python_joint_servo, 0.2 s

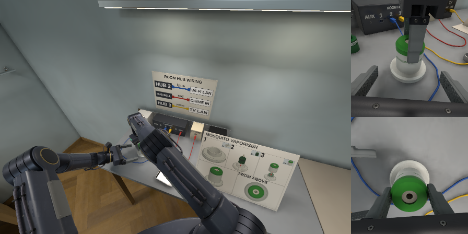R joints -36 83 -40 42 24 70 169, 613 53 71, 0 0 -100, 46 -89 0, 59. L joints 17 65 -3 79 67 58 37, 591 118 57, 28 -88 -38, -95 -30 0, 106. Torso joints 546. Base. Camera 56 -19 769, 73 -19 -66, -25 -97 0
right.servo_j([-0.633, 1.446, -0.699, 0.735, 0.411, 1.214, 2.942])
right.gripper.move(0.059)
left.servo_j([0.294, 1.132, -0.055, 1.371, 1.172, 1.016, 0.639])
left.gripper.move(0.106)
torso.move(0.546)
base.move(0.000, 0.000, 0.000)

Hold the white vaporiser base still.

right.servo_j([-0.633, 1.446, -0.700, 0.735, 0.411, 1.213, 2.941])
right.gripper.move(0.049)
left.servo_j([0.291, 1.139, -0.052, 1.367, 1.175, 1.011, 0.639])
base.move(0.000, 0.000, 0.001)
